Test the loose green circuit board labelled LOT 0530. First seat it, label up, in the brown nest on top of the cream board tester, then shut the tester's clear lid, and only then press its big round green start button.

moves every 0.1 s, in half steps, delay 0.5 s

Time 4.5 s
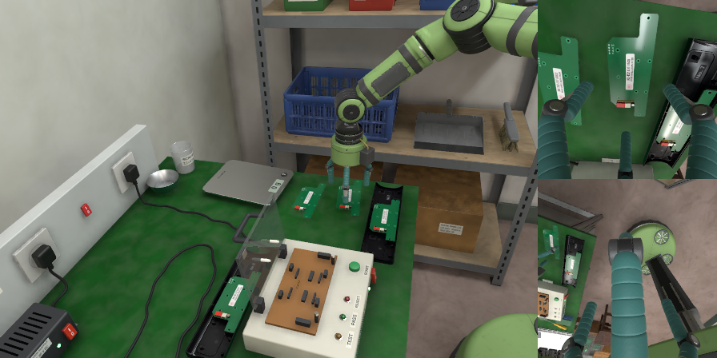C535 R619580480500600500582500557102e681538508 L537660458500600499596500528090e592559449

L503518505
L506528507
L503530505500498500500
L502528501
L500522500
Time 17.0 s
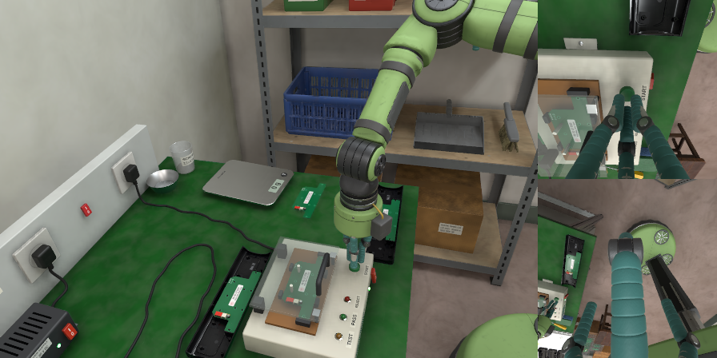C535 R618580480500600500582500557102e681538508 L530651390500600500598500518010e568549428

hold
hold
L500498500
L500482500
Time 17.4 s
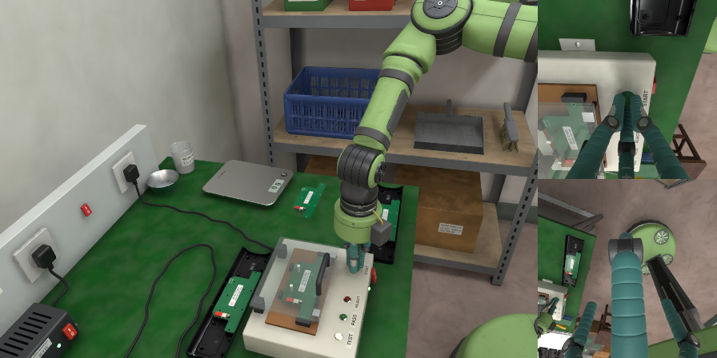C535 R619580480500600500582500557102e681538508 L530653390499600500598501518010e568551427

L502456500
L506434499
L515420494
L527418492
L536418488
L540420487
L542422486
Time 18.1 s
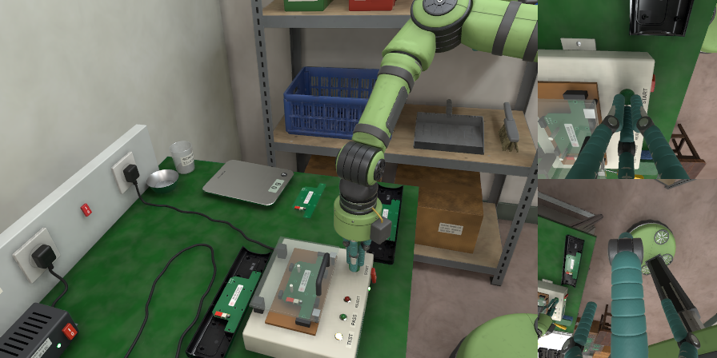C535 R618580480500600500582500557102e681538508 L530651390500600500598500518010e568549428

L542426486
L536436488
L528450489
L515472494
